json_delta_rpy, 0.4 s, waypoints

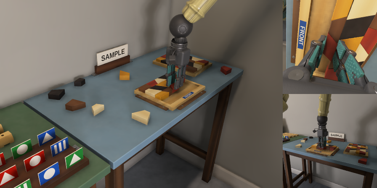R 593 -385 47, 0 0 -100, 92 -39 0, 27. Camera 440 600 530, 25 -84 -48, -95 -31 4

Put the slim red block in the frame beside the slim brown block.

{"arm": {"position": {"x": 0.9, "y": -0.5, "z": -0.4}, "rotation": {"roll": 0.0, "pitch": -0.1, "yaw": 0.0}, "grip": 0.37}}
